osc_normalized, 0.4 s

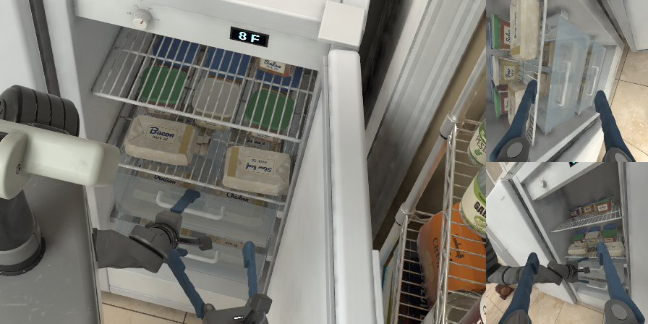R 294 132 523, -7 99 -9, 98 5 -19, 124. L 299 373 227, 43 58 -69, -30 -63 -71, 123. Camera 128 -422 1596, 20 56 -81, 97 -22 9

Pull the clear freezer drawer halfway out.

[0.000, 0.000, 0.000, 0.000, 0.000, 0.000, -1.00, 0.057, 0.128, -0.132, 0.004, -0.013, -0.012, 0.29]
